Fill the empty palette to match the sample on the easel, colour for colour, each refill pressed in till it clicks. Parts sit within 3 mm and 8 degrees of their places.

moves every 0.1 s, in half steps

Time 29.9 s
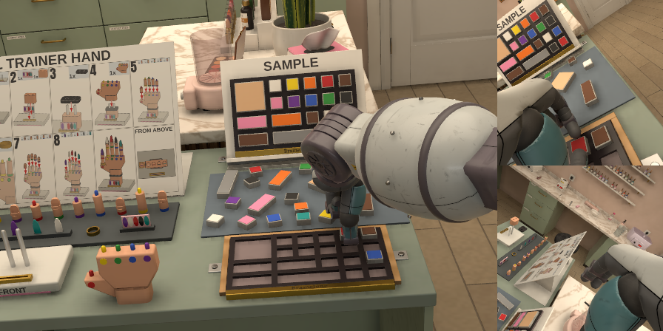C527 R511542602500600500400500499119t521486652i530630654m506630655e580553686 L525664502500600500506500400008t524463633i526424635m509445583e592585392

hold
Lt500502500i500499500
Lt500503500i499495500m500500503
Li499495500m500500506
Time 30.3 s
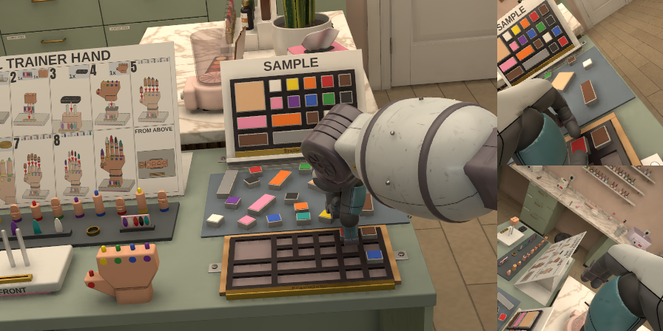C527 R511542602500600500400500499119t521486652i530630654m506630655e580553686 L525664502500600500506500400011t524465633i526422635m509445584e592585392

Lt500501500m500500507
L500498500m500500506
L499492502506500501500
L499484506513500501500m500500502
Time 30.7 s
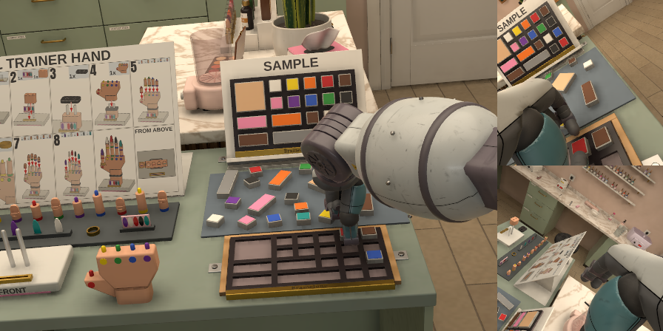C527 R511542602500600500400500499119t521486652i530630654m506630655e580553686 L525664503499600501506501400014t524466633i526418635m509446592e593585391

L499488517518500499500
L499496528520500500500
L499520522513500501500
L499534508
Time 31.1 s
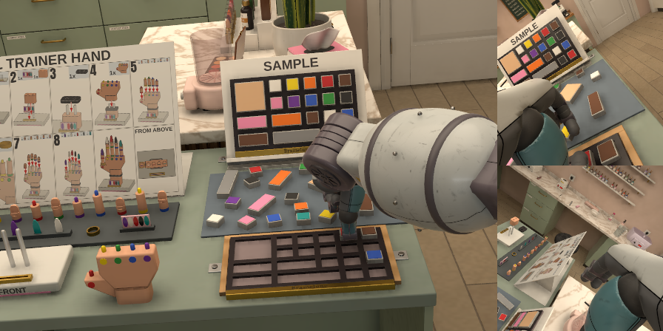C527 R511542602500600500400500499119t521486652i530630654m506630655e580553686 L525663507499599513506513401013t524466633i526418635m509446592e594589391

L501526503
L501522503t500501502
Lt501502504
hold
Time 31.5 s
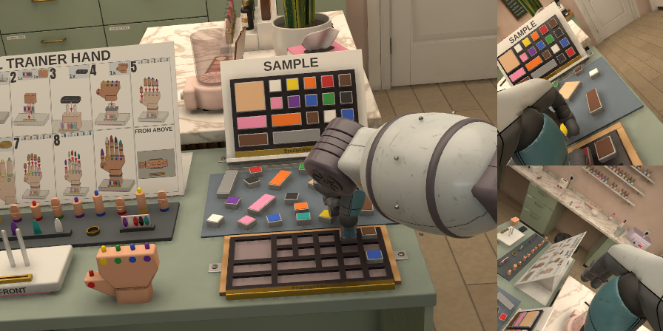C527 R512542601500600500400500499119t521486652i530630654m506630655e580553686 L525664507499599512506512401011t524464630i526418635m509446592e594590391

L500516504t501503505
L501500503e501496498
L502482505503498499500t500506505i500498500e502488496
L501472513503492499500t500510504i499494500e499484497
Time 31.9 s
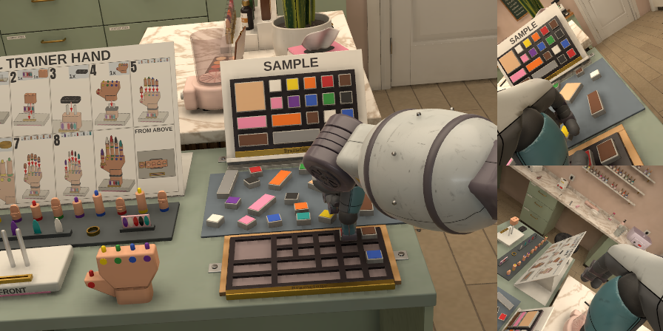C527 R511543602501600500400501499119t521486652i530630654m506630655e580553686 L525663508499599512506512401014t524467634i526418635m509446592e594588391

L499470522500482500500t500510501i499491500
L500480539496472498500t499509501i498490503
L501490562494466498500t496507504i498490507
L499494578496464500500t496505505i498494506
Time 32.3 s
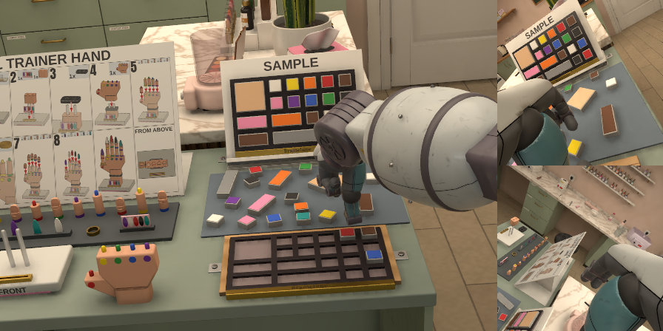C527 R511542602500600500400500499119t521486652i530630654m506630655e580553686 L525658516499599510525510404032t523478637i524406639m509446592e590585393

L497496586496464500500i499497504
L498500591494464499500
L499502593494464499500t500500501
L500502585496462500500t501500500
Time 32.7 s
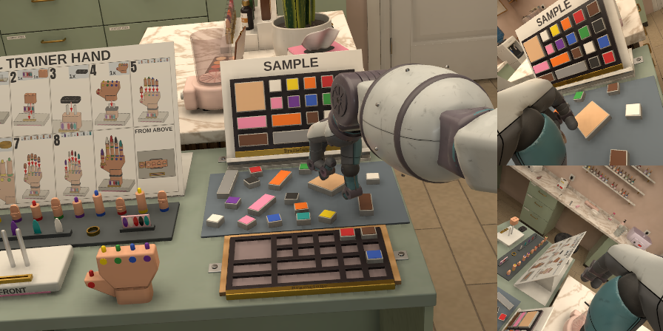C527 R511542602501600500400501499119t521486652i530630654m506630655e580553686 L524658535498600505550506414036t520481641i523403643m509446592e578588404

L498502574496462500500t502500500e451538562
L497506553496468498500t502500500
L498506534498476499500
L500504515499486502500
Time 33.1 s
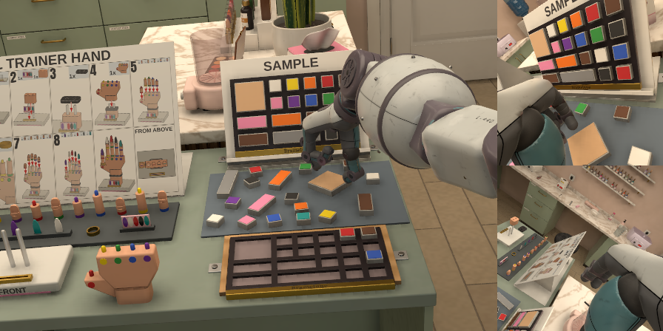C527 R511542602501600500400500499119t521486652i530630654m506630655e580553686 L524659547499600503569503428036t522481641i523403643m509446593e570595415

L500502504499496502500
L501502498
hold
hold
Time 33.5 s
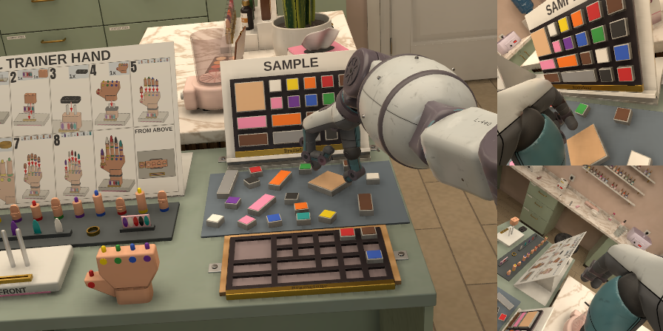C527 R511542602500600500400500499119t521486652i530630654m506630655e580553686 L524659548498600503571503429036t523481641i523403643m509446593e569596416

hold
L495516507
L492532509
L492532508
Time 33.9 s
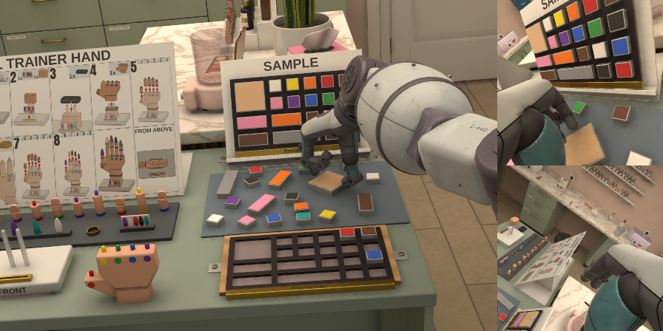C527 R511542602500600500400500499119t521486652i530630654m506630655e580553686 L523664549498600502571503429036t523481641i523403643m509446593e569598417

L497520503499500502500
hold
hold
hold
L500502500t500499500i500502500
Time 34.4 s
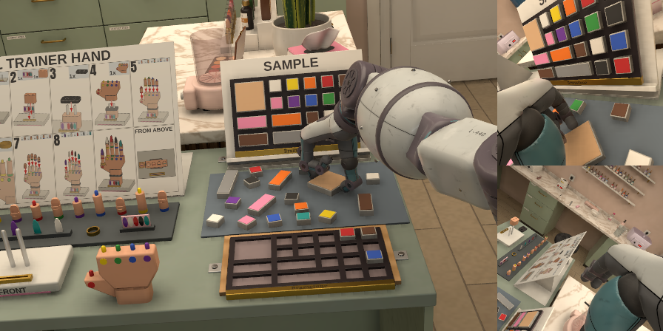C527 R511542602500600500400500499119t521486652i530630654m506630655e580553686 L522665549497600502571503429036t522481641i523403643m509446593e569600418

Lt501496500i501504500m500500498
Li501505499m500501496
L500496500
L498488499t501496499m500500496
L492468492500494500500m500500496e498480495
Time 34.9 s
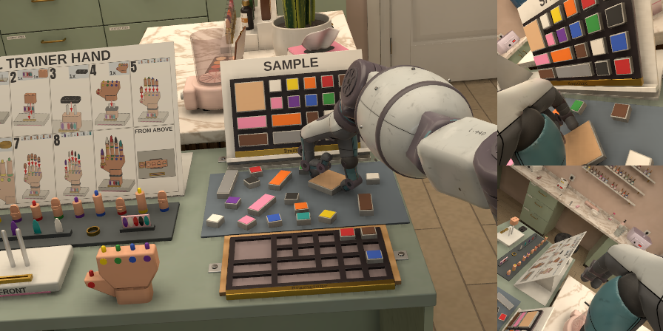C527 R511542602500600500400500499119t521486652i530630654m506630655e580553686 L522664549497600502571503429034t523480641i523404643m509446588e569599417

L486454481500486500500m500500496e500472491
L476460465500478500500m500500496
L463478449500474500500
L453488434500472500500t500496500m500499497
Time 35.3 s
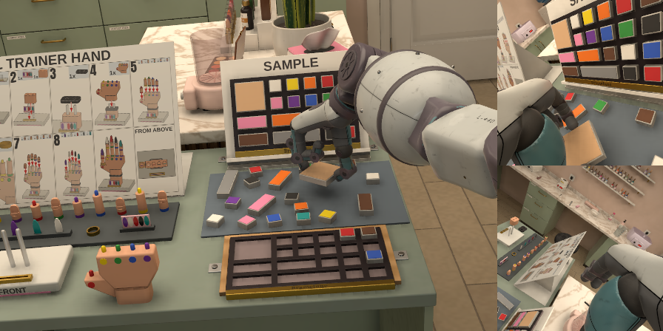C527 R511542602500600500400500499119t521486652i530630654m506630655e580553686 L517656542497600502580503441034t523480641i523404643m509446583e571595414

L445494426500472500500e523488468
L442496422498472499500e522486470
L444498423500472500500e522490475
L446500424500470500500e521494477
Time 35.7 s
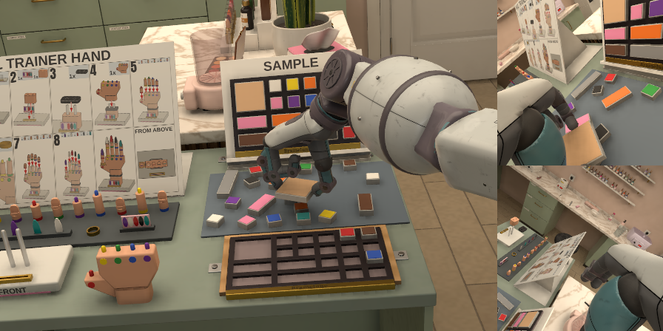C527 R511542602500600500400500499119t521486652i530630654m506630655e580553686 L505655525497600502591503459035t523480641i523404643m509445582e576593407

L446504424500470500500e520496480
L444502423499472502500e516496483
L443504425497472501500e513496486
L450508430497472501500e510502491
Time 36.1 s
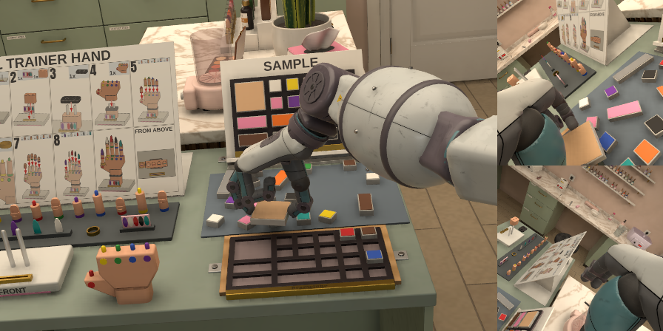C527 R511543602501600500400501499119t521486652i530630654m506630655e580553686 L493656508498600501598503480035t523480641i523404643m509445582e580592403

L456510441499472502500e506504496
L472524459500476500500
L484530478500484500500
L491518492499492502500
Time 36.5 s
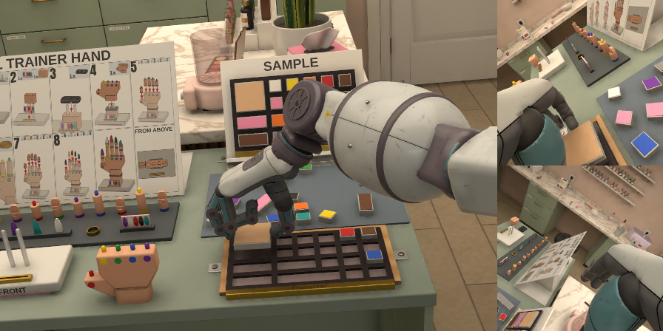C527 R511542602500600500400500499119t521486652i530630654m506630655e580553686 L486660498498600501600502497035t523480641i523404643m509445582e581594403

hold
hold
L502500501
hold
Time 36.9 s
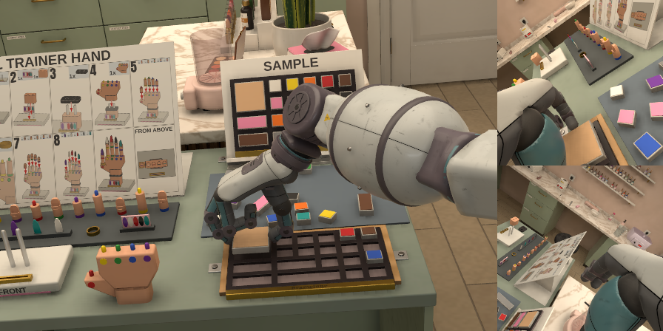C527 R511542602500600500400500499119t521486652i530630654m506630655e580553686 L486661498497600501600503498035t523480641i523404643m509445582e581595403

L503508499497500501500
L503514497497498501500
L503514499
L500510500t500497500i500503500m500500499
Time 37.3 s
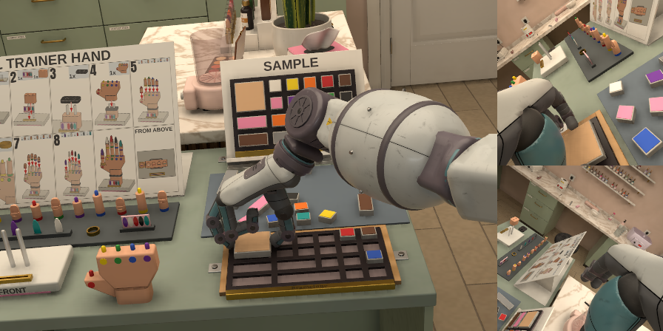C527 R511543602500600500400500499119t521486652i530630654m506630655e580553686 L486663498496600499600504499035t523480641i523404643m509445582e581596403

L500506500t500499500i500501500m500500499
Lt500500501i500500501m500500501
L500506500t500501502i500499502m500500501
hold
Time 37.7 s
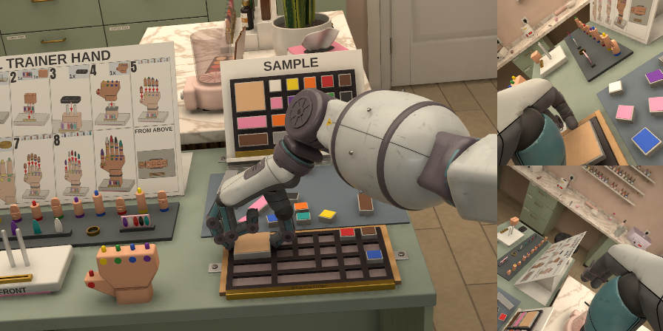C527 R511542602500600500400500499119t521486652i530630654m506630655e580553686 L486663498497600499600503499036t522480641i523402644m509445582e581596404

Lt500501503i500499503
Lt499502504i499499503
Lt499503504
hold
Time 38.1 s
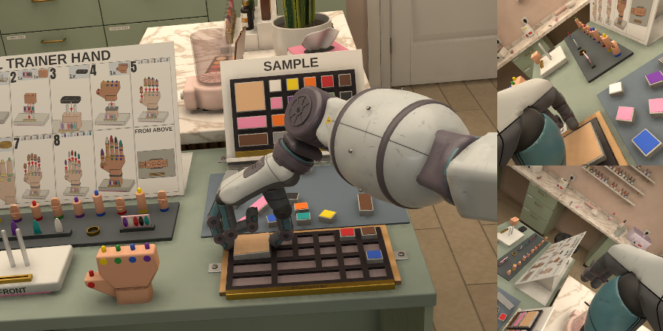C527 R511542602500600500400500499119t521486652i530630654m506630655e580553686 L486662498497600499600503499036t522479644i522401647m509445582e580595404

L501506498t499505503i500501500
L501498498t500506503
L502484496501500507500t500506502
L501474498501500513500t500505501
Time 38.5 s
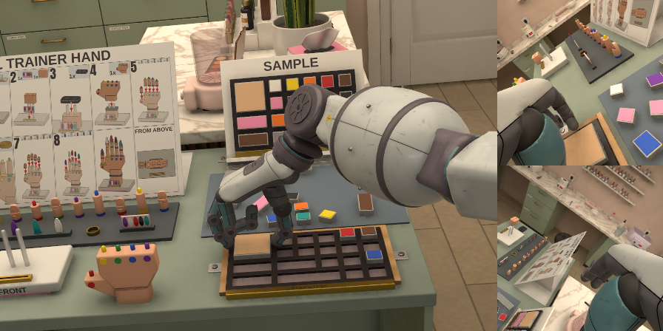C527 R511543602501600500400501499119t521486652i530630654m506630655e580553686 L486661498495600499600505499040t522484647i522401647m509445582e581595403

L484476502501500513500t500501499m500501504e501492498
L467490505500502509500t500499499i500499500m500500507
L456498505501500507500m500500508
L456504505501500507500t500499499m500500506
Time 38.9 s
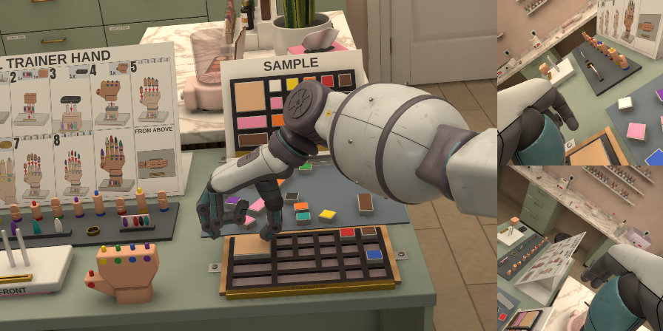C527 R511542602500600500400500499119t521486652i530630654m506630655e580553686 L480658499488599500599512499040t522484646i522401647m509446588e580595404

L472516503m500500504
L492530499
L503526499
L501524498m500500501
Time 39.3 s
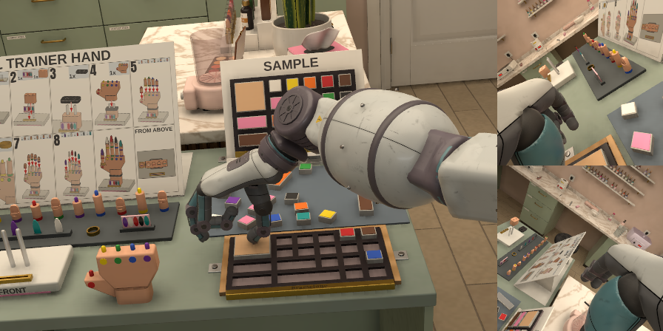C527 R512542602500600500400500499119t521486652i530630654m506630655e580553686 L477659499486599500599514498038t521482645i522401647m509446592e579597406

hold
Lt502503502
L499520497t502504502
L499504497e502498495
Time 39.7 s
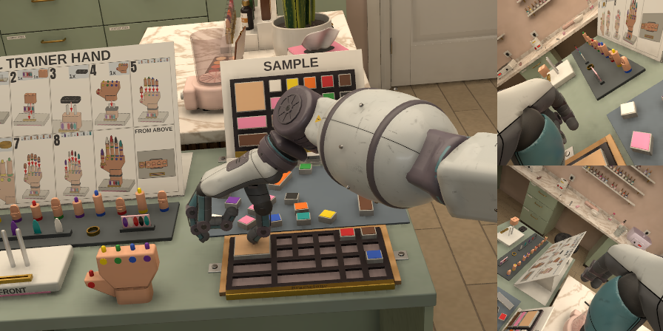C527 R511542602500600500400500499119t521486652i530630654m506630655e580553686 L477659499487599500599513498038t521482645i522401647m509446593e579596406

L499488497t502501498i500501497e503490493
L499486497501508503500t501499498i500501500e507488490
L501488498502518501500t500496499i500504500m500500498
L507498499500528500500t500495499i501505499m500501496
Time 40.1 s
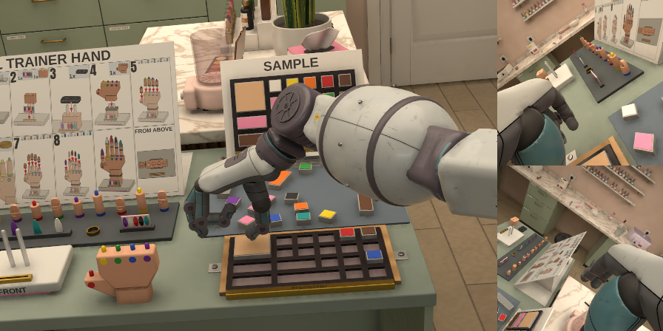C527 R511543602501600500400501499119t521486652i530630654m506630655e580553686 L477657499487599501599513492037t523481644i522402647m509446592e579594404

L508500497501534498500t500499496i501502495m500500501
L506502496501536498500t499500500i500499500m500500501
L506502496501538498500t500498499i500501500m500499498
L508500497502538496500t500501500i500499499m500500501e509472484
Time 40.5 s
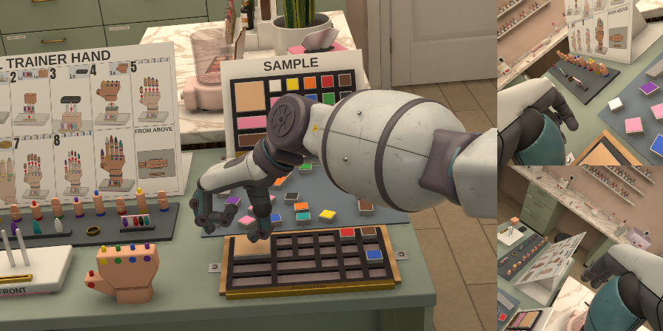C527 R511542602500600500400500499119t521486652i530630654m506630655e580553686 L478657498488599504593512466034t522479643i523404645m509446591e583590400

L508500497502538496500t501498499i501502498m499500500
L509500495499538497500t501498499i501502498m500500497
L509500495499538497500t501502498i500499498m500500501
L506500496500536496500t500501500i499500500m500500501
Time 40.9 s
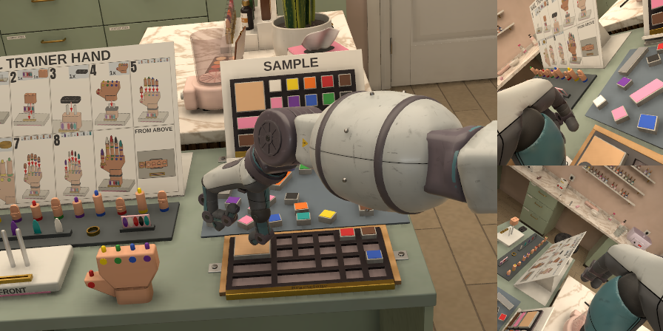C527 R511542602500600500400500499119t521486652i530630654m506630655e580553686 L480657498491599505580510441031t523477641i524407642m508446589e583585398

L507502499500536496500t500503499i499497499m500500504
L507502499499538497500
L508500497499538497500
L508500497499538497500e490502509
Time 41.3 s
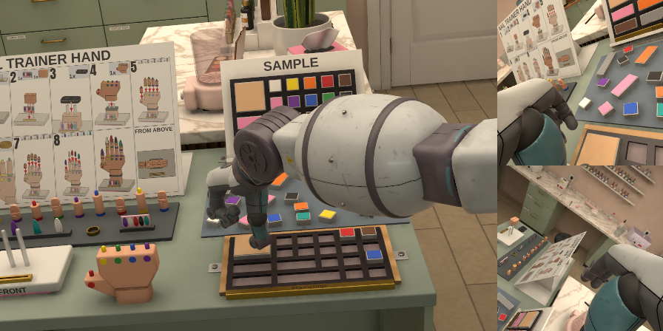C527 R511542602500600500400500499119t521486652i530630654m506630655e580553686 L482658497495600506561508421035t523480640i523404641m508446593e582585399

L508500497497538497500
L507500499497538497500
L508500501499538497500
L509502500497536497500
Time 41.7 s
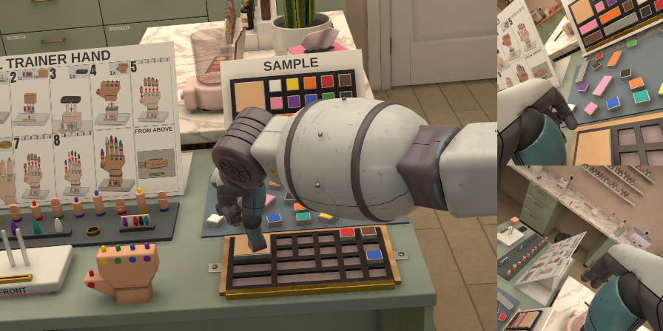C527 R511542602500600500400500499119t521486652i530630654m506630655e580553686 L484658497498600505536506407035t523480640i523404641m508446593e579587402

L508502497496536498500
L507500499496538498500e479504523
L507500499496536498500
L503500499496530498500
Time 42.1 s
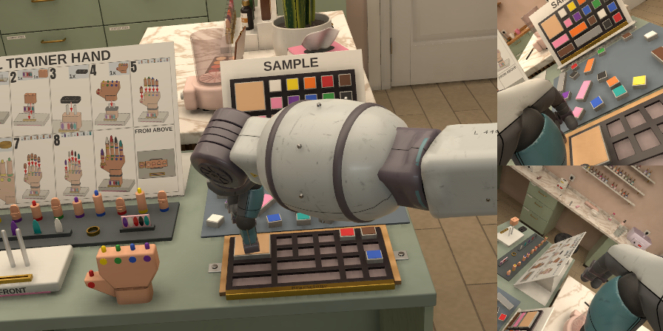C527 R511542602500600500400500499119t521486652i530630654m506630655e580553686 L486658496499600503509503400035t523480640i523404641m508446593e576588406

L502504501498522499500
L500500500498512499500
hold
hold
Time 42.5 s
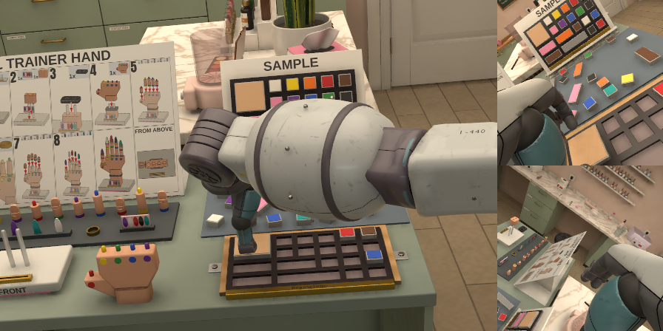C527 R511542602500600500400500499119t521486652i530630654m506630655e580553686 L486658496500600502498502400035t523480640i523404641m508446593e573589409

hold
L505500502500492500500t501498496i501502497
L512502507500482500500t501494494i502505494
L523502512500472500500t501491494i502508494e523488473
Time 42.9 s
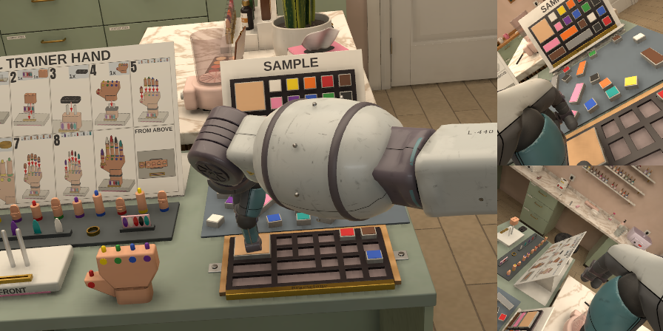C527 R511543602501600500400501499119t521486652i530630654m506630655e580553686 L488658498500600502507502400029t524476636i524407637m508446593e575589407

L534502517500466500500t500490497i501510497e528482466
L542502523500464500500t500492498i501509499
L548502525500462500500i500505500
L548500525500462500500t500497500i500503500
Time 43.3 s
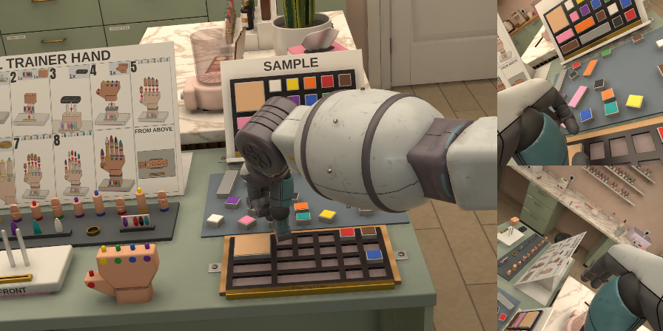C527 R511542602500600500400500499119t521486652i530630654m506630655e580553686 L497659503500600501535501406015t524467633i526417635m508446593e581585400

L548504525500464500500t500505500i500503500m500500499
L547504527500464500500t500504500i500501500m500500499
L549502528500464500500t500499500m500499500
L549500528500464500500t500499500i500501500m500500501
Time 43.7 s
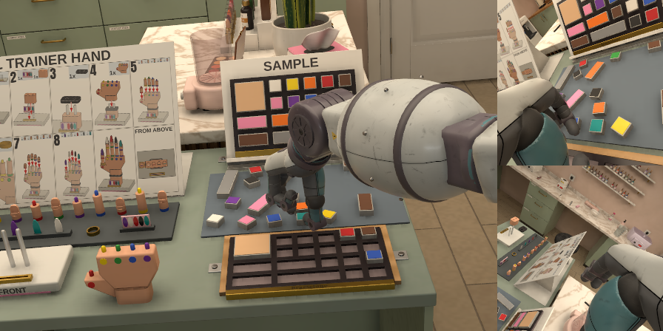C527 R511542602501600500400501499119t521486652i530630654m506630655e580553686 L507659508499600500559501419016t524469633i526418635m508445593e585583396

L549500528500464500500t500497499i500503499m500500498
L549500528500464500500t500499500i500499500m500501500
L547502527500462500500i500500499e504518502
L547502527500462500500t500498501i500498501m500500501
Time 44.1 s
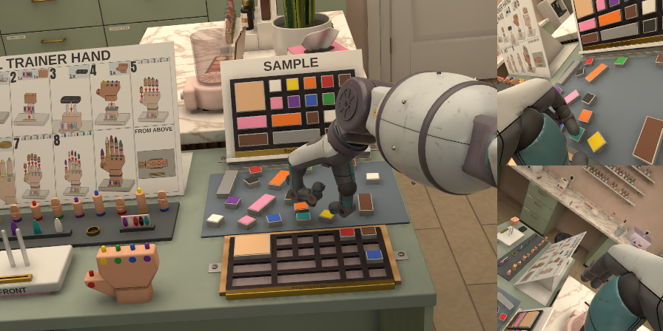C527 R511542602500600500400500499119t521486652i530630654m506630655e580553686 L517659514499600501579501439014t524467633i526419635m509446592e588586395

L546500529500464500500t500499500
L549502528500464500500
L547500527498462499500
L547502527498462499500
